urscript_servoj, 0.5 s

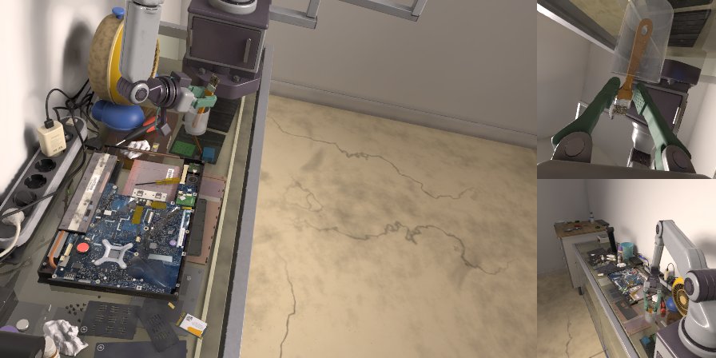R joints 19 72 94 18 77 5, 249 -18 93, -70 57 -44, -63 -77 0, 21. Camera 1096 66 708, -70 10 -70, -6 98 20
servoj([0.3376, 1.2632, 1.6339, 0.3170, 1.3513, 0.0887])
rq_move(200)

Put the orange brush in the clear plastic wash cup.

servoj([0.3379, 1.2543, 1.6396, 0.3156, 1.3477, 0.0906])
rq_move(129)
